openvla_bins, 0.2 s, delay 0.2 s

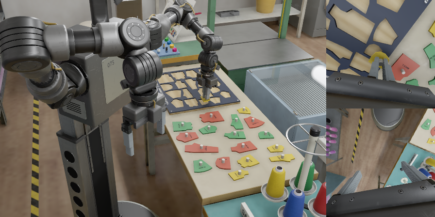R -46 82 988, 1 84 54, 65 -42 64, 110. L 219 -63 1904, 1 85 53, 57 43 -70, 11. Base. Camera 1033, -1 -84 -54

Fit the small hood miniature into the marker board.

128 128 128 128 128 128 255 127 131 132 128 128 128 0 128 128 128
